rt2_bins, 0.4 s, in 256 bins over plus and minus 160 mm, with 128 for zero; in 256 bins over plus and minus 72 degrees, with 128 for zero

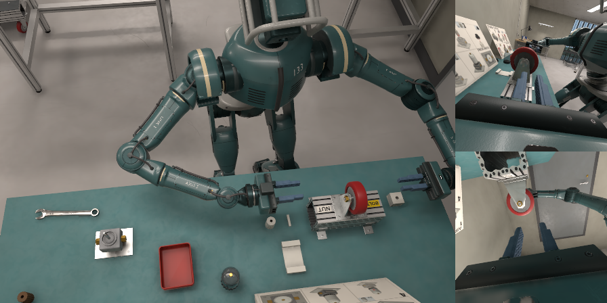R 434 -22 193, 13 99 1, -99 13 -5, 34. L 490 306 178, -12 -99 3, -99 12 -2, 17. Base. Camera 778 -345 1204, -45 14 -88, 25 97 2

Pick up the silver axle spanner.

0 104 55 125 116 128 127 177 128 128 128 128 128 128 215 128 128 128
